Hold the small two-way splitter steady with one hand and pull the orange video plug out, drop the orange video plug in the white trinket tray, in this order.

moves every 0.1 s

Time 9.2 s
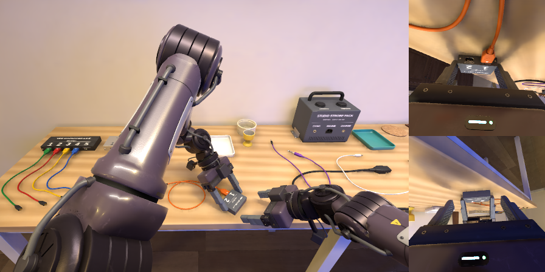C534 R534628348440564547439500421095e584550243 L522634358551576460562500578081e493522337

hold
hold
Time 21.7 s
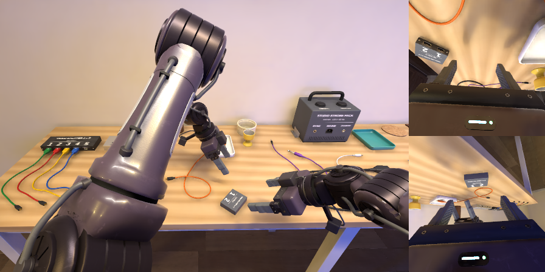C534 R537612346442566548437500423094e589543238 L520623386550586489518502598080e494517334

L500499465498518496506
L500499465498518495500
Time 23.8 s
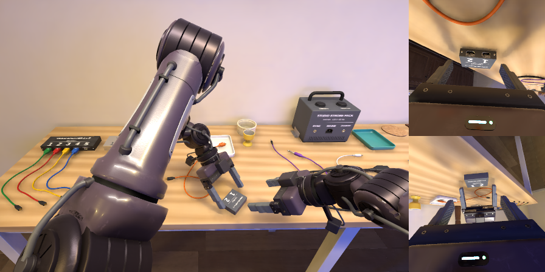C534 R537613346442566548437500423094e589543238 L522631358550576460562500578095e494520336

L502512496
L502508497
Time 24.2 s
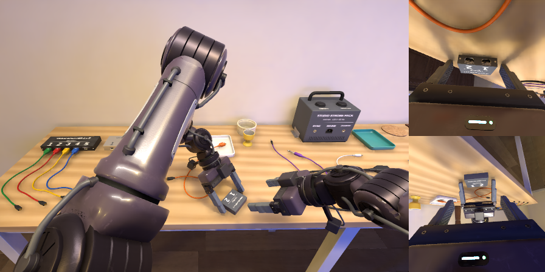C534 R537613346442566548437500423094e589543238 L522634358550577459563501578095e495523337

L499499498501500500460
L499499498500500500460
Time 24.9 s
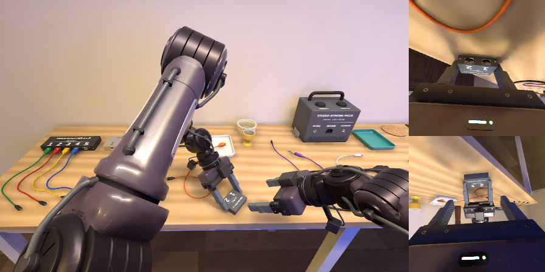C534 R537613346442566548437500423094e589543238 L522634358550577459563500578069e495523337

L500499498500500500490
hold
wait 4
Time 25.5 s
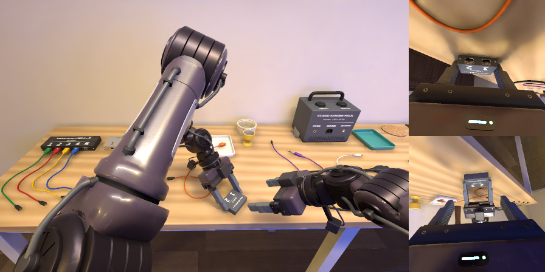C534 R537613346442566548437500423094e589543238 L522634358550577459563500578069e495523337

L500492499501498501500
L499484500501495503500
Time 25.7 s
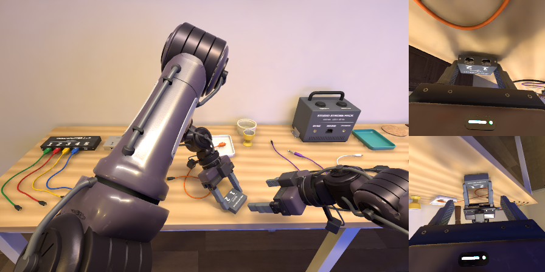C534 R537613346442566548437500423094e589543237 L522632358550578461561501579069e496522336

L497476503501491505500
L495472507501487507500
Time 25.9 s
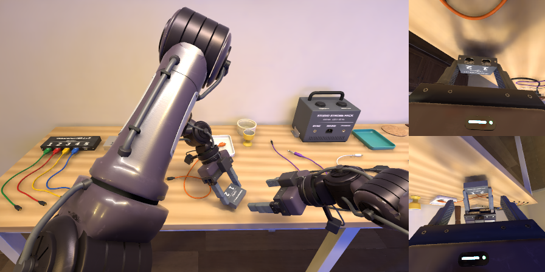C534 R537613346442566548437500423094e589543237 L522627359549580466554503584069e496517333

L491478513501485508500
L486489520501485508500
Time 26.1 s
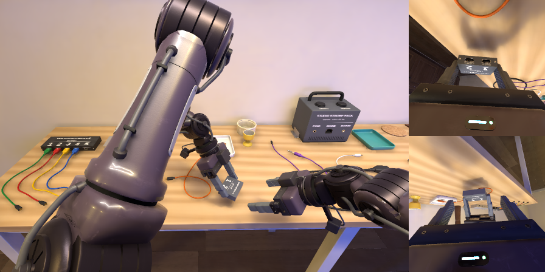C534 R537612346442566548437500423094e589543238 L519623363548583472543505590069e496512329

L484496524501484507500
L483499526502484506500
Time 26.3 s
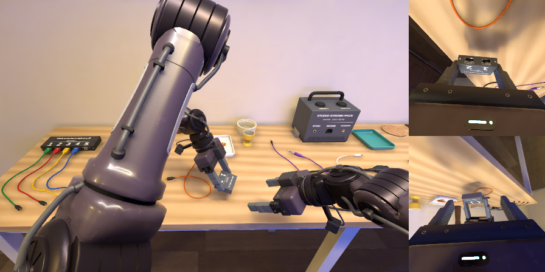C534 R537613346442566548437500423094e589543238 L515623369546586479531507595069e495511329

L483500526502483505500
L482500525502483505500
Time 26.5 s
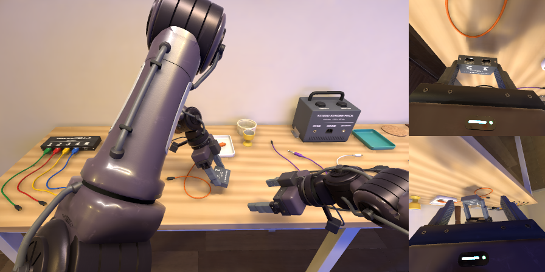C534 R537613346442566548437500423094e589543238 L512623375545588486518507598069e493511329

L482500526503483505500
L483499526503483504500
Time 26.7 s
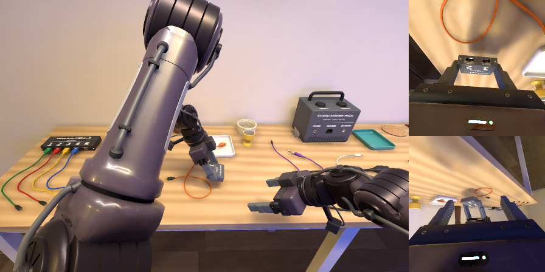C534 R537613346442566548437500423094e589543238 L508623381543590493505505600069e492510329

L482499526503483503500
L482500526503483503500
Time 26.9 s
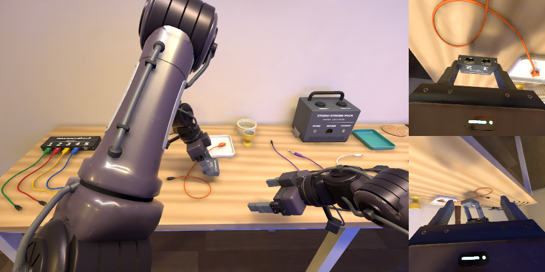C534 R537613346442566548437500423094e589543238 L504623387542591501492503600069e491510330

L483499526503483502500
L483499526503482501500
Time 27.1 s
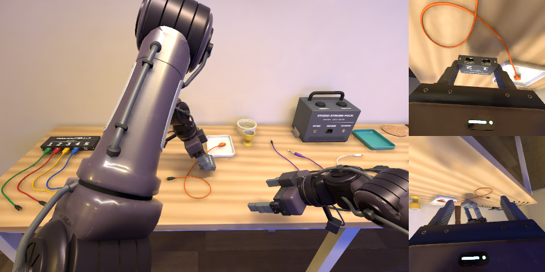C534 R537613346442566548437500423094e589543238 L500623393540591508478501598069e489511331

L482499525503482500500
L482498525504483500500
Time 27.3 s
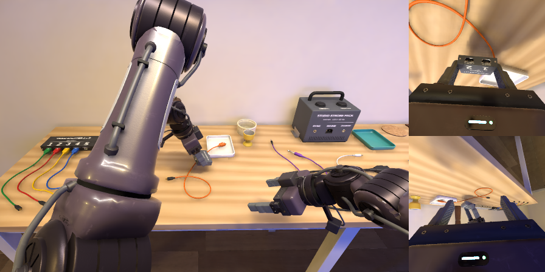C534 R537613346442566548437500423094e589543238 L496624399538591516465499594069e487511332

L482499526504483500500
L483499526504483499500
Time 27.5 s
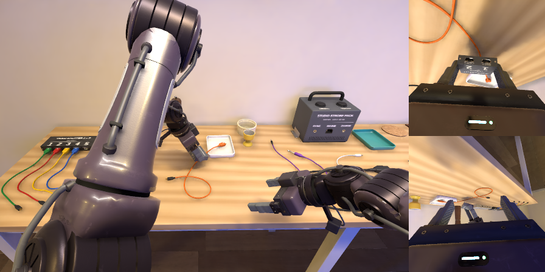C534 R537612346442566548437500423094e589543238 L492624406536590523453496588069e485512333

L483499525504483498500
L482498526504483497500
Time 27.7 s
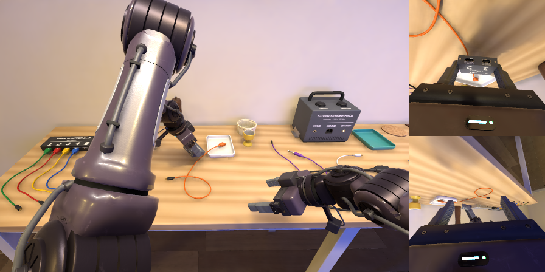C534 R537613346442566548437500423094e589543237 L488624411534589530442495581069e483512334

L482498526504483497500
L482498526505483496500
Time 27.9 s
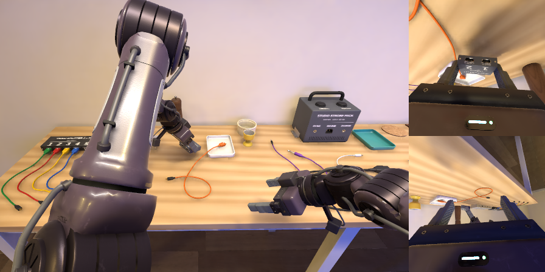C534 R537613346442566548437500423094e589543237 L484624418532587537431494572069e480514335

L483498525505483495500
L484499524505484495500
